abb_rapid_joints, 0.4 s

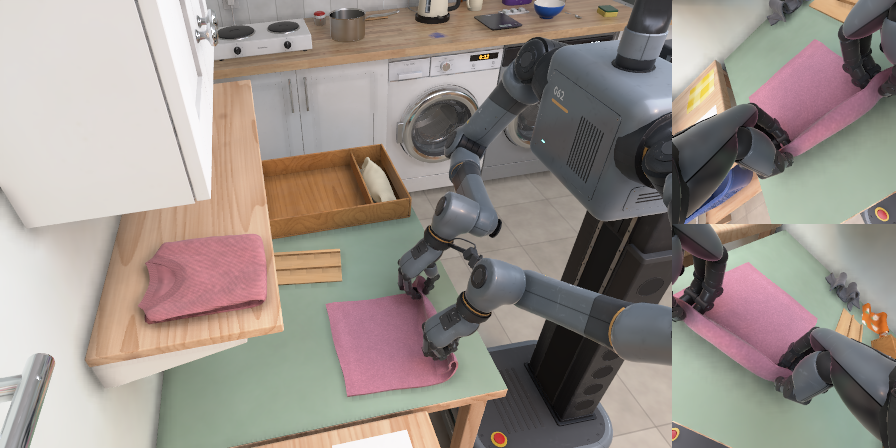R joints 20 26 -66 116 4 -91 75, 400 11 865, -21 1 -98, 98 -1 -21, 3, tips 17 39 121, 25 60 124, 6 58 123, -14 43 56. L joints 51 75 -98 133 19 -57 96, 400 172 866, -22 -2 -98, -98 2 22, 4, tips 17 -40 122, 25 -60 124, 6 -59 124, -14 -43 56. Torso joints 738. Base. Camera 686 715 1699, -10 -76 -64, -98 17 -5
T_ROB_R: MoveAbsJ [20.1,25.9,-65.9,115.8,4.5,-90.9,74.8], vmax, fine, tool0;
T_ROB_R: g_MoveTo 3.2;
T_ROB_R: Set_thumb [17.4,39.1,121.4];
T_ROB_R: Set_index [24.7,59.6,123.6];
T_ROB_R: Set_middle [5.6,58.2,122.9];
T_ROB_R: Set_ring [-13.5,42.7,56.5];
T_ROB_L: MoveAbsJ [50.5,75.5,-98.3,133.0,18.9,-56.8,96.3], vmax, fine, tool0;
T_ROB_L: g_MoveTo 3.5;
T_ROB_L: Set_thumb [17.2,-39.5,122.2];
T_ROB_L: Set_index [24.7,-59.8,124.0];
T_ROB_L: Set_middle [5.6,-59.3,123.6];
T_ROB_L: Set_ring [-13.5,-42.6,56.2];
Set_torso [738.4];
Set_base [0.0,0.0,0.0];

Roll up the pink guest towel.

T_ROB_R: MoveAbsJ [25.7,20.3,-55.7,107.3,25.4,-98.0,66.2], vmax, fine, tool0;
T_ROB_R: g_MoveTo 0.0;
T_ROB_R: Set_thumb [17.7,45.1,119.2];
T_ROB_R: Set_index [24.7,56.3,122.5];
T_ROB_R: Set_middle [5.6,56.5,122.1];
T_ROB_R: Set_ring [-13.3,42.0,56.9];
T_ROB_L: MoveAbsJ [62.6,71.3,-97.4,125.5,54.7,-56.8,79.9], vmax, fine, tool0;
T_ROB_L: g_MoveTo 0.5;
T_ROB_L: Set_thumb [18.2,-47.9,119.5];
T_ROB_L: Set_index [24.7,-54.0,122.1];
T_ROB_L: Set_middle [5.6,-55.9,122.3];
T_ROB_L: Set_ring [-13.3,-41.8,56.9];
